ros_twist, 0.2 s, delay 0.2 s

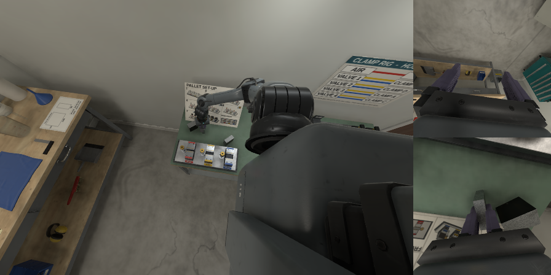R 277 -495 58, 0 0 -100, 93 36 0, 20. L 337 423 304, 36 22 -91, -14 97 18, 94. Base. Head -80 69. Camera 170 -55 998, 6 -36 -93, -98 -17 0

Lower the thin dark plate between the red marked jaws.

right_twist: {linear: {x: 0.003, y: 0.008, z: 0.093}, angular: {x: 0.02, y: -0.04, z: 0.05}}
right_gripper: {position: 0.000}
left_twist: {linear: {x: 0.000, y: 0.000, z: 0.000}, angular: {x: 0.00, y: 0.00, z: 0.00}}
left_gripper: {position: 0.094}
cmd_vel: {linear: {x: 0.000, y: 0.000}, angular: {z: 0.00}}
head: {pan: 0.00, tilt: 0.00}
